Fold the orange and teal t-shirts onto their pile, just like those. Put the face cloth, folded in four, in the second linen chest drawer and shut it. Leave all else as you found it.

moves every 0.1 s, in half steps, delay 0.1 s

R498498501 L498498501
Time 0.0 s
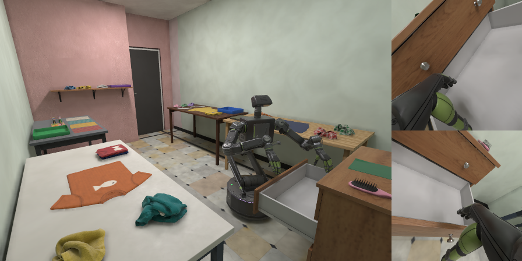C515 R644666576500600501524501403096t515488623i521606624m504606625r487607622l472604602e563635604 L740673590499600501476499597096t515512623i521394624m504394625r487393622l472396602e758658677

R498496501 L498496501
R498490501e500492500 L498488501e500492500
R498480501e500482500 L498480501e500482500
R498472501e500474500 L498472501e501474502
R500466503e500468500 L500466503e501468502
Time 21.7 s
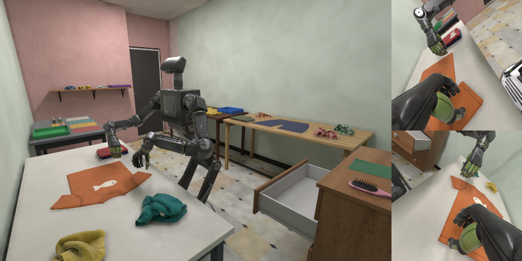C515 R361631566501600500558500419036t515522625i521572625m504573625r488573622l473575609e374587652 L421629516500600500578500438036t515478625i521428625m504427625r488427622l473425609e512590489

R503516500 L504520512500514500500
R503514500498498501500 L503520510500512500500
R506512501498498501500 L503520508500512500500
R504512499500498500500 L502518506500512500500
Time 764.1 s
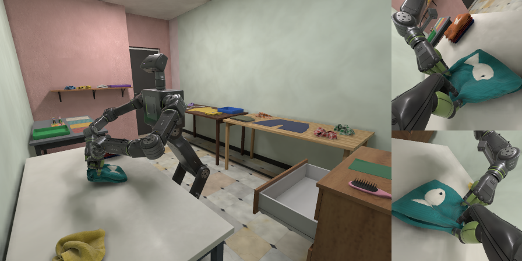C515 R348625512488598482561492421000t515545624i516562625m507545563r490543556l478542551e336566612 L365625489487599490560500420000t516460622i516443624m507455563r490458556l478458551e454571449

R506452505496498505500 L508452504495498506500e506478488
R509450506495500506500 L509450506495498506500e508476487
R508442504494500509500 L510444507495500506500e508476487
R509440506494498509500 L510440507494500509500
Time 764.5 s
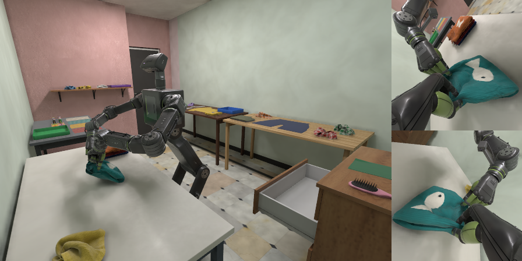C515 R349615513484596478562493422000t515545624i516562625m507545563r490543556l478542551e335562615 L366615490482597486560500420000t516460622i516443624m507455563r490458556l478458551e456567447

R510438507495498506500 L510438507494498509500
R510438507493500508500 L510438507493498508500
R510438507494500509500 L511438509493498508500
R511438509496498508500 L511438509493500508500
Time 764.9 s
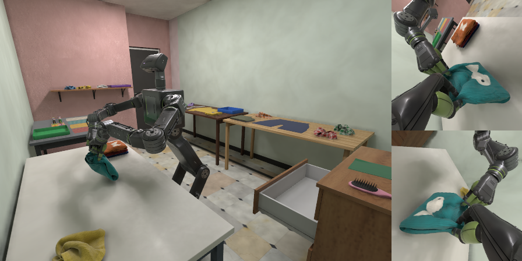C515 R351602514478594473563493423000t515545624i516562625m507545563r490543556l478542551e334557618 L368602491476595481561500421000t516460622i516443624m507455563r490458556l478458551e458563445

R513440508495498506500 L513438511495500506500
R513442508495498506500 L513442508496498505500
R510444507496498505500 L513446508496498505500
R510448507496500505500e495472504 L511450509496500505500
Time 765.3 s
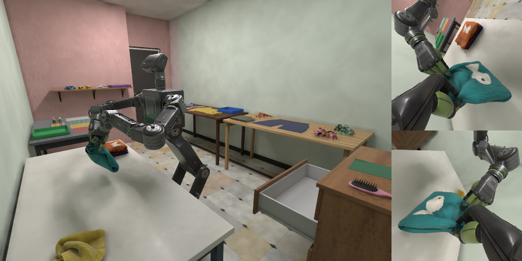C515 R353590515474592470564493424000t515545624i516562625m507545563r490543556l478542551e333552620 L370590493472593478562500422000t516460622i516443624m507455563r490458556l478458551e458558443

R510452507496500505500 L511452509496500505500
R510458507496498505500 L511456509496498505500
R510462507 L510462507496498505500
R509468506497500502500 L509470506
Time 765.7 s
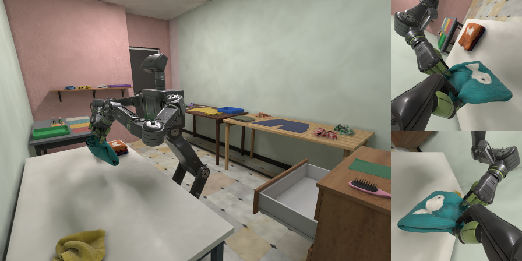C515 R354580516471590467565493424000t515545624i516562625m507545563r490543556l478542551e332547621 L372580494468591475563500422000t516460622i516443624m507455563r490458556l478458551e458554442

R505480504 L505480504498500501500
hold
L501498502
hold
hold
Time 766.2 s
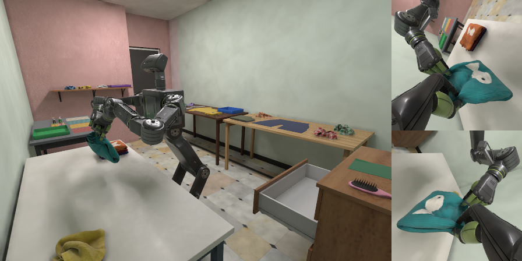C515 R355577517470589466565493424000t515545624i516562625m507545563r490543556l478542551e332546622 L372577495467591474563500422000t516460622i516443624m507455563r490458556l478458551e457552442

hold
hold
R503498500
hold
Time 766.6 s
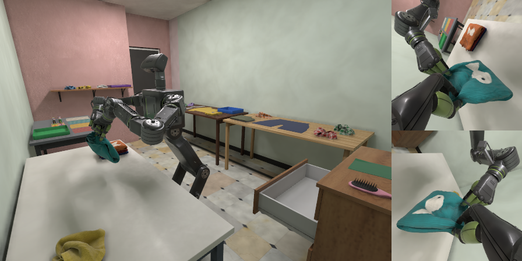C515 R355577517470589466565493424000t515545624i516562625m507545563r490543556l478542551e332546622 L372577495468591474563500422000t516460622i516443624m507455563r490458556l478458551e457552442

hold
hold
hold
hold
B499498500
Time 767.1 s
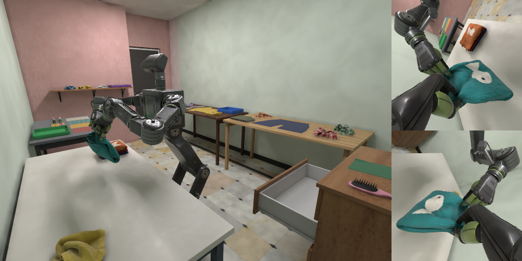C515 R355577517470589466565493424000t515545624i516562625m507545563r490543556l478542551e332546622 L372577495468591474563500422000t516460622i516443624m507455563r490458556l478458551e457552442

B497493500
B495485500
B492476500
B489468500
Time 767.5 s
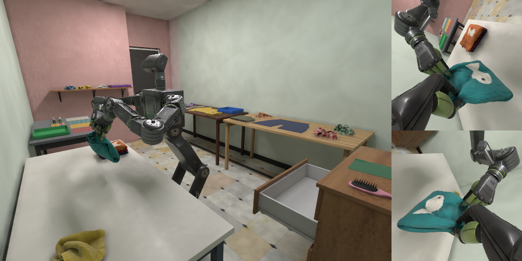C515 R354577519470589466565493424000t515545624i516562625m507545563r490543556l478542551e331546625 L372577497467591474563500422000t516460622i516443624m507455563r490458556l478458551e457552445

B486461500
B484455500
B482450500
B480445500
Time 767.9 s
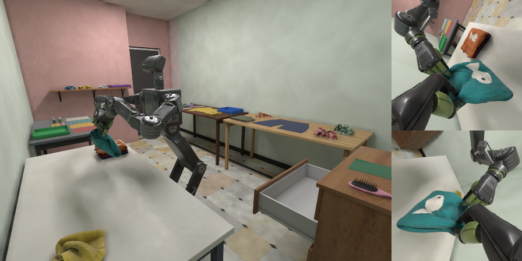C515 R348577539470589466565493424000t515545624i516562625m507545563r490543556l478542551e326546642 L366577517467591474563500422000t516460622i516443624m507455563r490458556l478458551e451552461

B479442500
B478438500
B477436500
B477436500
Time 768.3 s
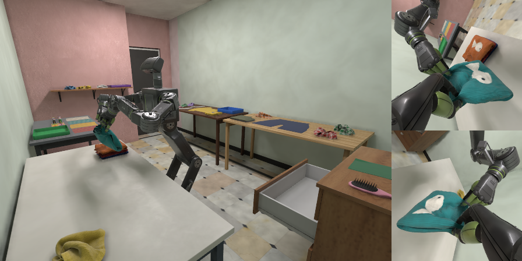C515 R340577565470589466565493424000t515545624i516562625m507545563r490543556l478542551e319546667 L358577543467591474563500422000t516460622i516443624m507455563r490458556l478458551e444552486

B477437500
B478439500
B478441500
B480444501
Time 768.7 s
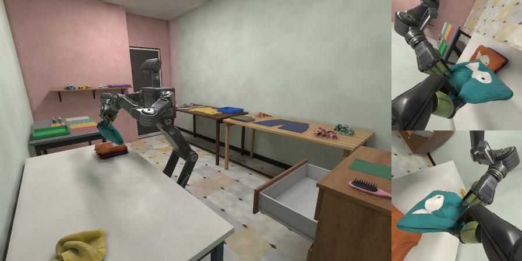C515 R332577593470589466565493424000t515545624i516562625m507545563r490543556l478542551e310546695 L349577571468591474563500422000t516460622i516443624m507455563r490458556l478458551e435552514

R504498499501500502500 B481448501
B483453500
B485460499
B488466500
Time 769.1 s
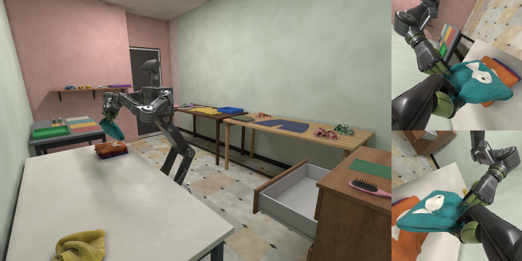C515 R325577616470589466565493424000t515545624i516562625m507545563r490543556l478542551e303546717 L342577593468591474563500422000t516460622i516443624m507455563r490458556l478458551e429552537

R504498495 B491474500
B494482500
B496490500
hold
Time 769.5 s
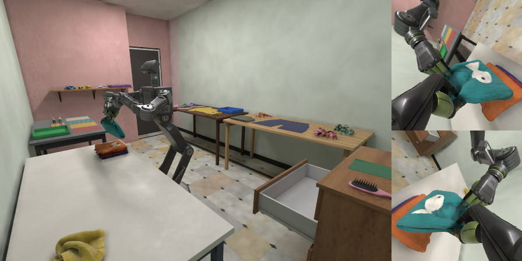C515 R322577626470589466565493424000t515545624i516562625m507545563r490543556l478542551e299546729 L339577604468591474563500422000t516460622i516443624m507455563r490458556l478458551e425552550

hold
hold
hold
hold
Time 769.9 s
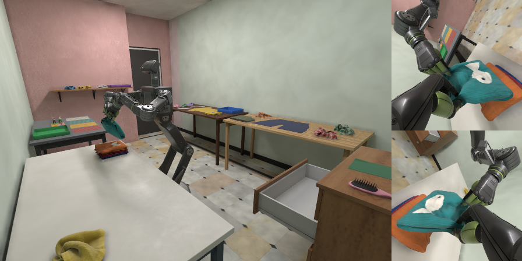C515 R322577625470589466565494424000t515545624i516562625m507545563r490543556l478542551e299546730 L340577603468591474563500422000t516460622i516443624m507455563r490458556l478458551e425552550

hold
hold
hold
hold
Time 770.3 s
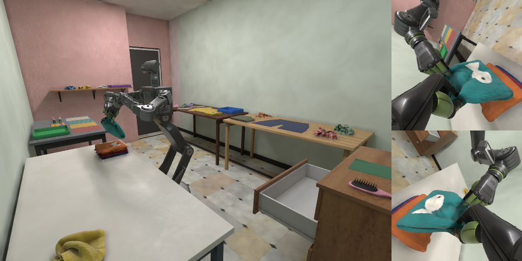C515 R322577626470589466565494424000t515545624i516562625m507545563r490543556l478542551e299546730 L339577604468591474563500422000t516460622i516443624m507455563r490458556l478458551e425552550

hold
hold
hold
R505510504 L506510505
R509522506 L510522507
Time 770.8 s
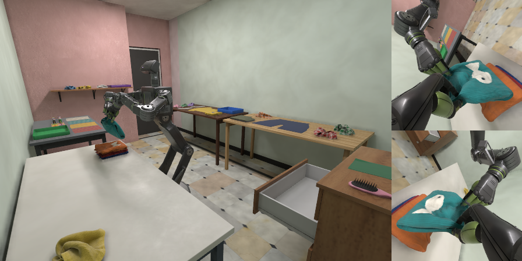C515 R322577626470589466565494424000t515545624i516562625m507545563r490543556l478542551e299546730 L340577603468591474563500422000t516460622i516443624m507455563r490458556l478458551e425552550

R509530506 L510530507
R508530504500498500500 L509530506500498500500
R508534504502498499500 L508532504502498499500
R507534502 L507534502
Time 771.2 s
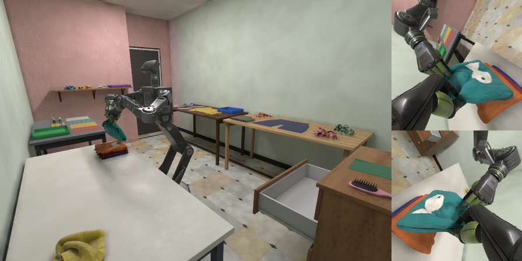C515 R323583627470589466565494425000t515545624i516562625m507545563r490543556l478542551e300548732 L341583605468591474563500423000t516460622i516443624m507455563r490458556l478458551e427555551

R504536502 L506536501
R503536500502498499500 L506536501502498499500
R502536499504498495500 L502536499502498496500
R496534495505498494500 L496534495504500492500
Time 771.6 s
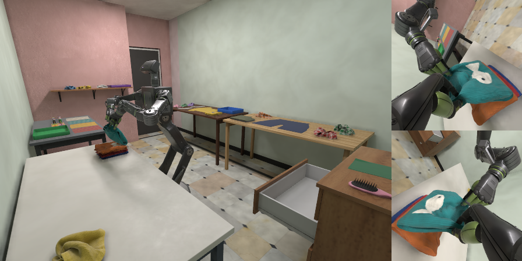C515 R324592627472590467566494425000t515545624i516562625m507545563r490543556l478542551e301552732 L342592605469592475564500423000t516460622i516443624m507455563r490458556l478458551e429559552

R485530486507500490500 L485530486507500490500
R473528477509500486500 L473530477511500487500
R466528470511500485500 L464530472512500486500
R461530467512500486500 L461528467511498485500
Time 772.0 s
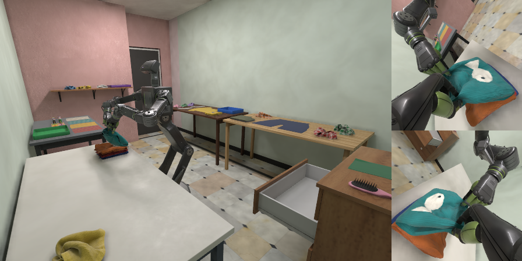C515 R321598624478593472566492425000t515545624i516562625m507545563r490543556l478542551e301555728 L339599602476595479564499423000t516460622i516443624m507455563r490458556l478458551e427561553

R462530468512498486500 L462528468511498485500
R466530473509498486500 L468530474512500486500
R473532477509500486500 L475534479512500486500
R480534483512500486500 L480536483512500486500
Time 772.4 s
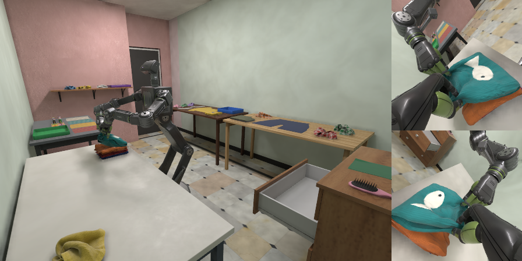C515 R312607617491598481566491425000t515545624i516562625m507545563r490543556l478542551e300558719 L330607595489599489565499424000t516460622i516443624m507455563r490458556l478458551e421563555

R484536485512500486500e504510458 L484536485509500486500
R485538486511500487500 L485538486509500486500
R487538489509500489500 L489538488511500487500
R490536490509500489500 L490536490509500489500
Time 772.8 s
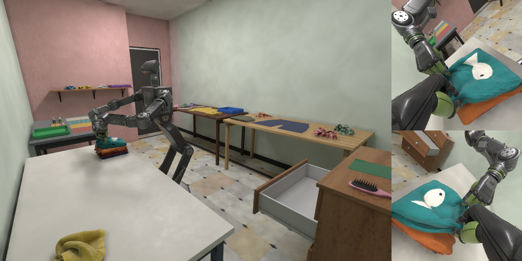C515 R309615613501599489565491424000t515545624i516562625m507545563r490543556l478542551e301561710 L327616592500600497564498423000t516460622i516443624m507455563r490458556l478458551e415566558

R492534493509500489500 L491532491507500490500
R494528495507500492500 L494528495507500492500
R498516497504500495500 L499516498504498495500
R500504500502500499500
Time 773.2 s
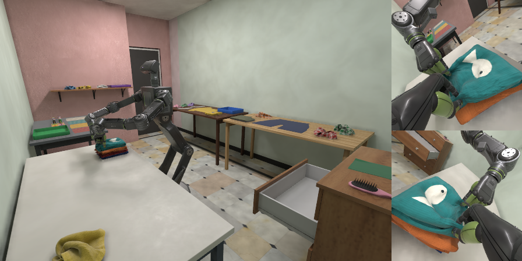C515 R307622612508600495564491424000t515545624i516562625m507545563r490543556l478542551e303565703 L325622590506600503564498423000t516460622i516443624m507455563r490458556l478458551e410569561

hold
hold
hold
L500498500
hold
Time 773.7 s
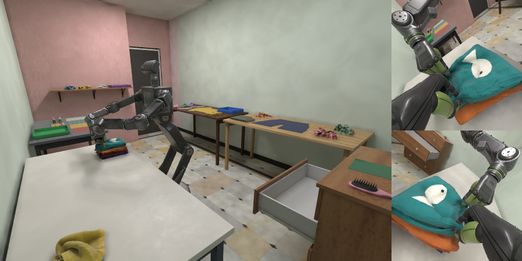C515 R307623612509599495564491424000t515545624i516562625m507545563r490543556l478542551e304565702 L325623590507600503565498424000t516460622i516443624m507455563r490458556l478458551e410569562

hold
hold
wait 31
R501500504t505530483i507466483m500500501 L504500499t503472486i506530484m500500501
R498500507t502510494i503482493m500500502r500500503l500500502 L506502495t501490495i503513494m500500502r500502502l500500502
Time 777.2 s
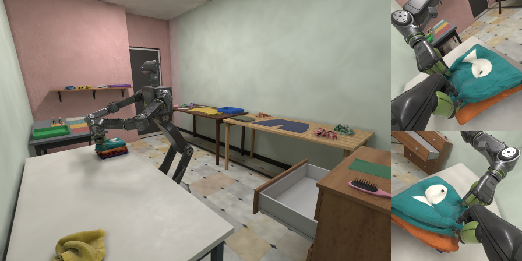C515 R307623612509599495564491424000t515545624i516562625m507545563r490543556l478542551e304565702 L325623590507600503565498424000t516460622i516443624m507455563r490458556l478458551e409569562

R496500508t500486500i500502499m499499506r500496506l501497505 L506502495t499511501i500493500m500501506r500502507l501503505
R495502506t500478501i499510500m499499510r500497508l501496506 L506500495t498519502i498486501m499501510r500502509l501503507
R496502508t500477501i499513501l501498505 L507500492t498520502i498484501
R496500508t500486501m500500505r500500504l500500503 L507502492t499512501r500499503l500500504
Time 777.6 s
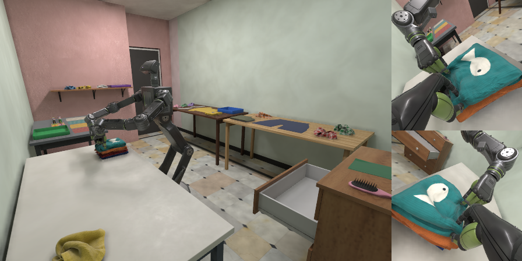C515 R306624613509599495564491424011t515529624i515567625m506544571r490540563l479538557e304565703 L326624589507600503565498424013t515473624i516433625m506457571r490460564l479461557e410569562

R496500508t500496500i500502500 L506502495t500503500i500497500m500500502r500500501
R496502508t500501500m500500501l500500501 L506500495r500500501l500500501
R496502508 L506500495
R496502508 L506502495i500501500
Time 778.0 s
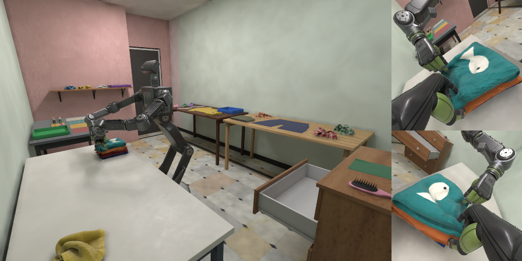C515 R305624615509599495564491424021t515522624i515572625m506544574r490540566l478539559e304566704 L327624587507600503565498424022t515479624i515427625m506457574r490460566l479461560e412569561

R496502508 L506502495
R495500506 L506502495i500502500
R498500504i500499500
hold
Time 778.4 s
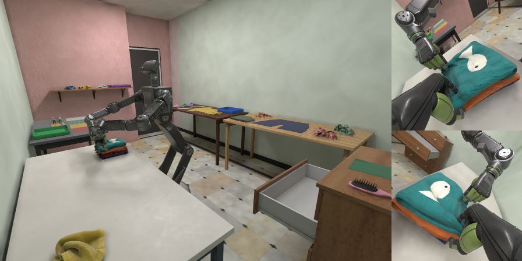C515 R303625616509599495564491424021t515522624i515572625m506544574r490540566l478539559e304566705 L328625586507600503565498424022t515479624i515427625m506457574r490460566l479461560e412570561

Ri500498500
hold
Li499502500
hold
hold
Ri500498500 Li500502500
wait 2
R501488504498500501500 L503488498501502502500i500502500
R499478508497502502500 L506478495500502503500e504488492
R497468510496502505500 L508470494499502506500e511482487
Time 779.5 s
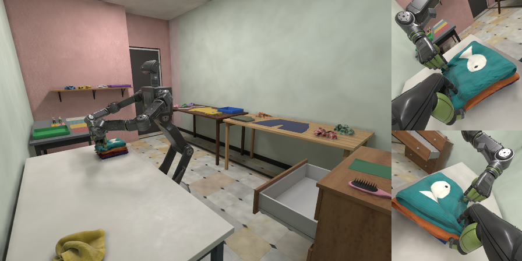C515 R303625616509599495564491424020t515522624i515571626m506544574r490540566l478539559e304566705 L328625586507600503564498423022t515479624i515428626m506457574r490460566l479461560e413570561

R498462511496502505500i500500499 L511464495499502506500
R498454511498504507500i500501500 L512456493498504507500i501500500
R498448514500504507500e488466524 L514448492498504507500i500499500
R502442516500504507500 L514442492495504506500
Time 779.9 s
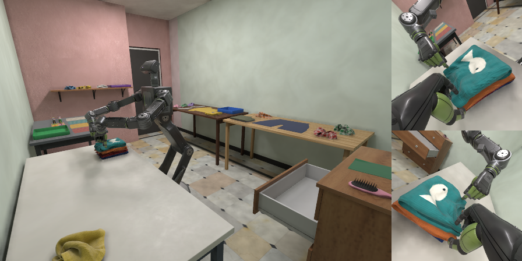C515 R302617618504600493563491423020t515522624i515570625m506544574r490540566l478539559e302562710 L330617584503600502563500422021t515479624i515429626m506457574r490460566l479461560e416566558

R503436520501504509500 L517436493493504508500
R505434524501504509500 L520436493493504508500
R507432522501506509500 L517434493496504508500
R507438520503504508500 L515440494495504506500
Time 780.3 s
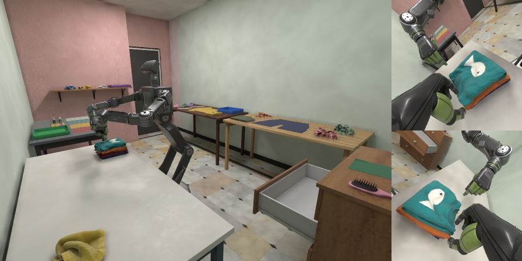C515 R302604622498600493561496421020t515522624i515571626m506544574r490540566l478539559e299555717 L333604582497600498561500420022t515479624i515428626m506457574r490460566l479461560e421561554

R506448518502502506500 L515446494496504505500
R505468511 L510468497
L504490499500500500500
hold
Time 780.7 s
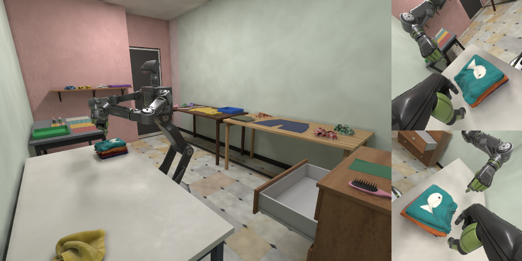C515 R303594625493600494559499419020t515522624i515571626m506544574r490540566l478539559e298549720 L335594581493600496559501419022t515479624i515428626m506457574r490460566l479461560e424557552

hold
L501498502
hold
R507506500t500511500i500489500 L503504510t500489500i501512500
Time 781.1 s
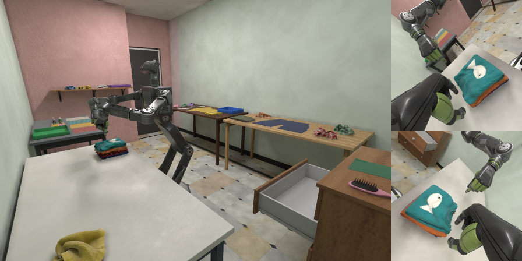C515 R303594625493600494559499419020t515522624i515571626m506544574r490540566l478539559e298549720 L335594581493600495559500419022t515479624i515428626m506457574r490460566l479461560e423557552

R516520495t501510498i501490498m500500499r500500499 L501518522501498502500
R529534492499498498500t500504500i500496500m500499500r500500501 L500532534t500490500i500507499
R533540488498496497500t500503500i500497500 L501540542504496502500t500497500i500504499
R536544488498494497500t499501501m500500501r500500501e504520485 L501544546504496502500i500501500e500520507
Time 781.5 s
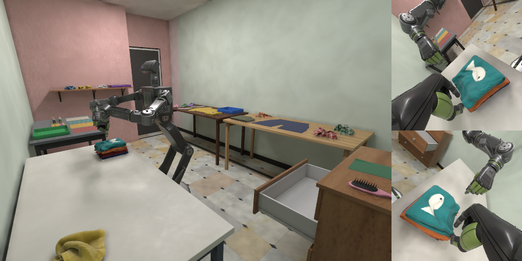C515 R307599624494600494560498420008t515530624i516564625m506543574r490540566l478539559e299552719 L335599586493600496560501420005t515468624i516438625m506457574r490460566l479461560e424559553

R538544487498496497500t500503500e504520485 L503546548504496502500t501495498i501508498m500500499r500500499l500500499
R535542487498496497500t501512496i502487496m500500499r500500498l500501499e505522486 L502540543504496502500t500499500i500501500m500499500r500499500l501500500
R532538489t500501500i500499500m500501500r500500499l501500500 L501536539t501492498i501507498m500500499r500500499l500500499
R522526493499498498500t501508498i501493498m500500498r500500499l501500499 L500524527501498502500t499501501i499497501m500500501r500500501l500500501
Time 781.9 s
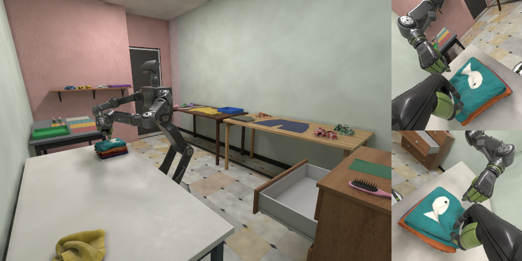C515 R314609621497600492563496422000t516538623i517555624m506543574r490540565l478539559e300556717 L335609595492600499562504422001t515466624i516443624m506456574r490460566l479461559e424564554

Rt501513495i502488495m500500497r500500497l501500497 L502512513t500496499i500504499m500500499r500500499l500500499
R503500500t499496501i499505501m500500501r500500501l500500501 Lt499504501i499495501m500500501r500500501l501500500
Rm500500502
Rt499493502r500500502l500500502 Ll500500501
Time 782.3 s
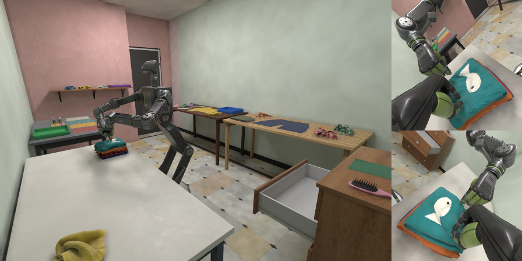C515 R316611620498600492563495423000t515539623i516555624m506544573r490540565l479539558e300558716 L335611598491600499563505422000t515464624i516443625m506456574r490460566l479461559e424566555

R501508502t500497501 L500508500
R501526502 L500526500m500500499
R501538502500498500500 L502540499
R500540503 L503540498
